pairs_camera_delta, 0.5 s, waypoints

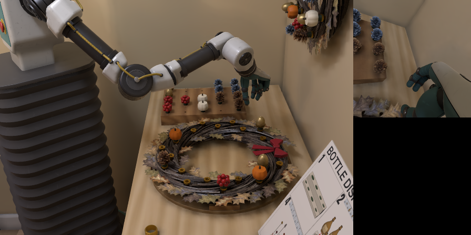R 249 -64 1412, 6 88 48, 65 -40 65, 34, tips 15 22 124, 24 72 125, 6 71 125, -10 40 65, -22 39 57. Base. Camera 721, -6 -88 -47

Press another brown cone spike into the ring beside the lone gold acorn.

position x=-27 y=-64 z=+144 rotation rx=+0.3 ry=+6.0 rz=+3.1 grip=+1 thumb thumb_x=+0 thumb_y=+0 thumb_z=+0 index index_x=+0 index_y=+0 index_z=+0 middle middle_x=+0 middle_y=+1 middle_z=+0 ring ring_x=+0 ring_y=+0 ring_z=+0 little little_x=+0 little_y=+0 little_z=+2 | base forward=+0 left=+0 turn_left=+0.0
